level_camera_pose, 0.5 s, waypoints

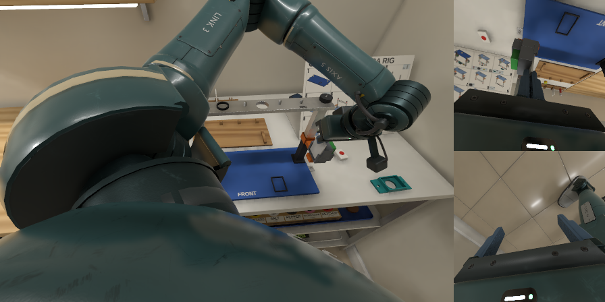R 270 896 -332, 1 100 -1, -94 1 33, 110. L 256 348 349, -3 86 52, -100 0 -6, 3. Base. Head 60 49. Camera 1326, 0 75 66, 100 0 0
R568724167501600499406501533110 L564587337497586552400500494003 B500500500 E500500

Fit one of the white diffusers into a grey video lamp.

L564587337497586552400500494018
